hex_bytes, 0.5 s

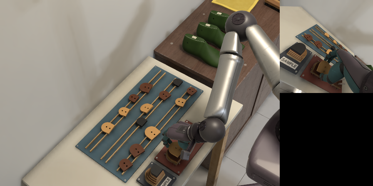R 56 1145 656, -1 100 2, -79 -2 61, 45, tips 15 17 124, 24 76 126, 6 77 125, -10 43 56, -22 41 51. Base. Camera 1211, -5 78 62, 100 6 0

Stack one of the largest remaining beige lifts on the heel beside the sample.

7FA8028DF7EB803800AFD800800800800800800800800800800800800800800800800800800
